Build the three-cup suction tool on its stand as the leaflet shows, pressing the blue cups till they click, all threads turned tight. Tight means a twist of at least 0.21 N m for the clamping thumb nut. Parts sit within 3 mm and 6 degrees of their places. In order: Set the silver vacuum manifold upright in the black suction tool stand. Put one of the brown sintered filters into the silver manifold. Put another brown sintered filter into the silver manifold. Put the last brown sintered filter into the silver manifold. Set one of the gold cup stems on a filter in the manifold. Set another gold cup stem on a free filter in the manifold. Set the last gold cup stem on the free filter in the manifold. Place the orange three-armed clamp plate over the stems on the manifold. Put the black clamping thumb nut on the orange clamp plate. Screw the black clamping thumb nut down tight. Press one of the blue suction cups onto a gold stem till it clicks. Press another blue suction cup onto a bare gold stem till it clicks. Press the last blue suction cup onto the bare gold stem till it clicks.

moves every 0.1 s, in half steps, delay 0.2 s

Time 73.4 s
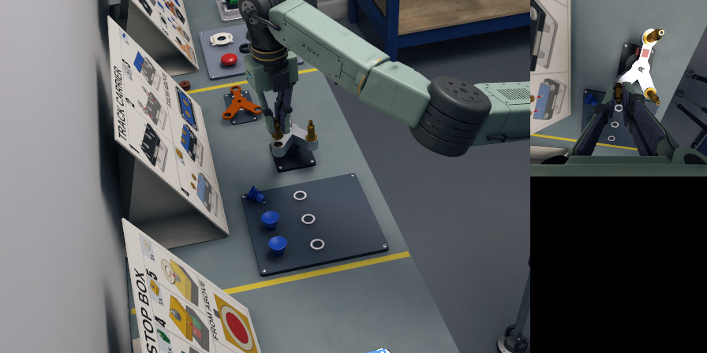C542 R484709513500600500592500539012e551668456

R500516500
R500514500
R500508500
hold
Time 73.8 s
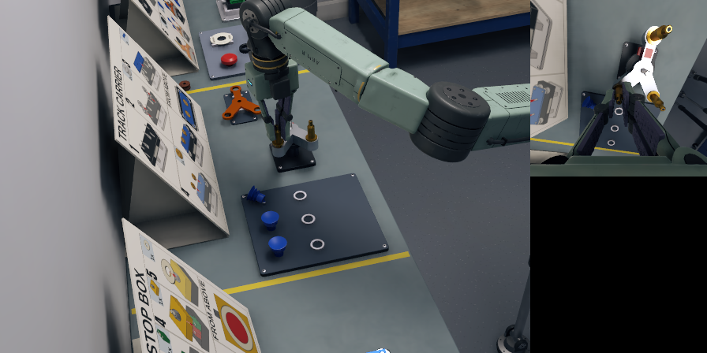C542 R484712513500600500592500539012e551669455

hold
R500500500500500500510
R500500500500500500509
hold
hold
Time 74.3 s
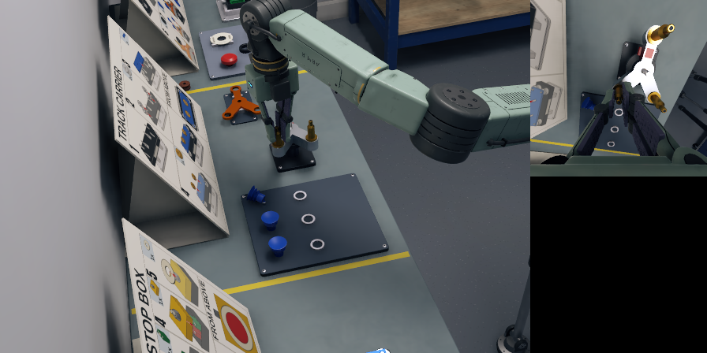C542 R484713513500600500592500539013e551669455

hold
hold
R500492500500500500513
R500476500
R500456500
